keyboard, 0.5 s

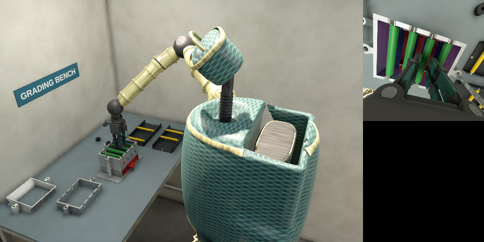R -357 943 1394, 0 100 0, 39 0 92, 21. Base. Camera 1084, 0 50 87, 100 1 0

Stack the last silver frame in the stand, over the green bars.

> d13 r26 s63 e16 z3
